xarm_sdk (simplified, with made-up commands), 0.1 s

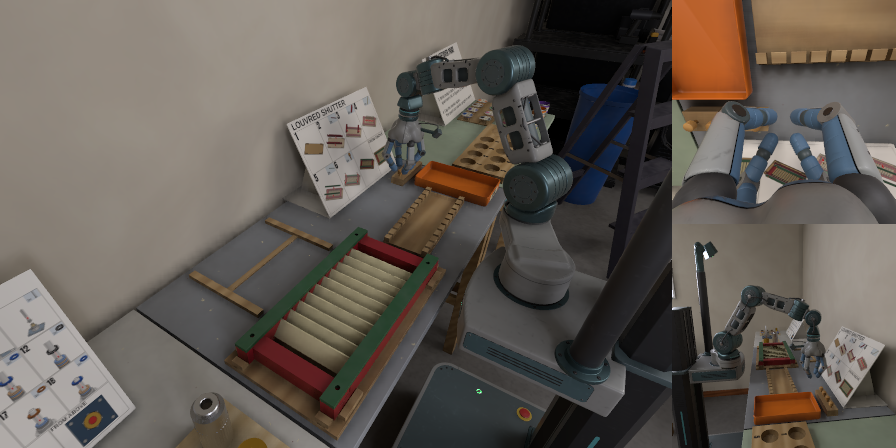R 518 -307 96, 1 0 -100, 72 69 1, 32, tips 0 -26 157, 25 0 158, 0 25 157, -25 0 157. Base. Camera 84 774 696, 43 -68 -59, -84 -54 1
arm.set_servo_cartesian([518.2, -306.7, 95.5, 179.6, 0.4, 134.0])
arm.set_gripper_position(169)
arm.move_thumb(0.0, -25.7, 157.3)
arm.move_index(24.9, 0.0, 157.5)
arm.move_middle(0.0, 25.2, 157.3)
arm.move_ring(-25.0, 0.0, 157.5)
base.move(0.0, 0.0, 0.0)

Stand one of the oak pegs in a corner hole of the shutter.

arm.set_servo_cartesian([537.2, -342.1, 91.4, 179.9, 0.3, 134.0])
arm.set_gripper_position(167)
arm.move_thumb(0.0, -25.6, 157.3)
arm.move_index(25.3, 0.0, 157.7)
arm.move_middle(0.0, 25.1, 157.6)
arm.move_ring(-25.0, 0.0, 158.0)
